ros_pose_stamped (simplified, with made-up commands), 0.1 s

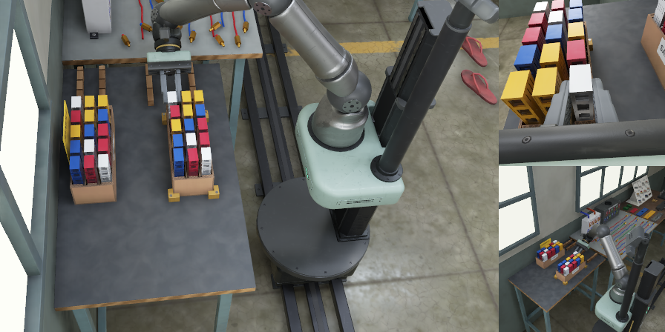R 502 -22 937, 0 91 -42, 100 0 -2, 22. Base. Camera 562 994 2093, -16 -56 -81, -98 15 9
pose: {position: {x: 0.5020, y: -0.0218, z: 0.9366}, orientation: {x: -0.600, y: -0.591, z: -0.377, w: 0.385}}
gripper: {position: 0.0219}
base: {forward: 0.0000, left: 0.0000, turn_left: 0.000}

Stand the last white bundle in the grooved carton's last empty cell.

pose: {position: {x: 0.5020, y: -0.0219, z: 0.9366}, orientation: {x: -0.601, y: -0.591, z: -0.376, w: 0.385}}
gripper: {position: 0.0319}
base: {forward: 0.0000, left: -0.0002, turn_left: 0.000}
